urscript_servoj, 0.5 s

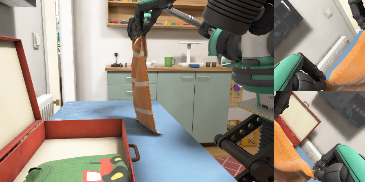R joints 44 112 -6 115 122 -52 -3, 481 -322 383, 23 11 -97, 88 41 25, 0, tips 15 45 123, 22 55 127, 5 40 122, -13 47 121, -28 49 109. L joints 112 14 -63 106 58 -92 60, 482 -106 387, 24 -11 -96, -87 41 -26, 0, tips 15 -39 125, 22 -53 127, 5 -51 127, -13 -47 122, -28 -49 109. Torso joints 159. Base. Camera 601 670 304, -13 -98 -17, -99 13 1
servoj([0.7647, 1.9517, -0.1056, 2.0153, 2.1299, -0.9097, -0.0598]) # right
rq_move(255) # right
set_thumb([0.015, 0.045, 0.123]) # right
set_index([0.022, 0.055, 0.127]) # right
set_middle([0.005, 0.040, 0.122]) # right
set_ring([-0.013, 0.047, 0.121]) # right
set_little([-0.028, 0.049, 0.109]) # right
servoj([1.9555, 0.2522, -1.1056, 1.8571, 1.0174, -1.6108, 1.0515]) # left
rq_move(255) # left
set_thumb([0.015, -0.039, 0.125]) # left
set_index([0.022, -0.053, 0.127]) # left
set_middle([0.005, -0.051, 0.127]) # left
set_ring([-0.013, -0.047, 0.122]) # left
set_little([-0.028, -0.049, 0.109]) # left
set_torso([0.159])
set_base([0.000, 0.000, 0.0000])

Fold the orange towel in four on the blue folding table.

servoj([0.7487, 1.9477, 0.0010, 1.9660, 2.1683, -0.9538, -0.0602]) # right
set_thumb([0.021, 0.081, 0.101]) # right
set_index([0.018, 0.029, 0.114]) # right
set_middle([0.005, 0.036, 0.119]) # right
servoj([2.0161, 0.2347, -1.0546, 1.8191, 1.0262, -1.6429, 1.0404]) # left
set_thumb([0.021, -0.080, 0.101]) # left
set_index([0.018, -0.025, 0.113]) # left
set_middle([0.005, -0.038, 0.119]) # left
set_ring([-0.013, -0.048, 0.121]) # left
set_base([0.000, 0.000, -0.0001])
